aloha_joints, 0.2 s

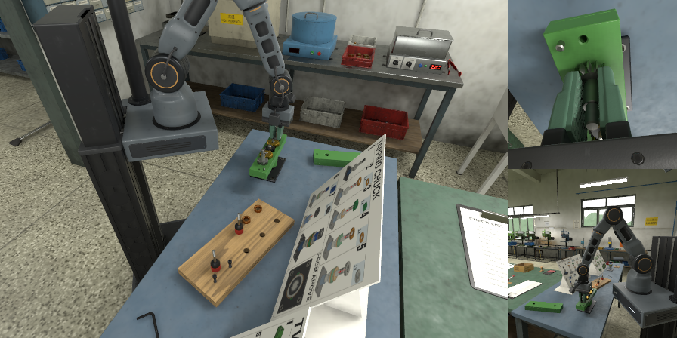R joints 13 28 130 0 22 -67, 388 -77 102, 0 0 -100, 81 -58 0, 15. Torso joints 587. Base. Camera 80 -898 645, 21 75 -63, 97 -26 1
[0.229, 0.492, 2.271, 0.001, 0.381, -1.178, 0.16, 0.587, 0.000, 0.000, 0.000]

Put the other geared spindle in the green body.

[0.230, 0.495, 2.269, 0.002, 0.381, -1.179, 0.26, 0.586, 0.000, 0.000, 0.000]
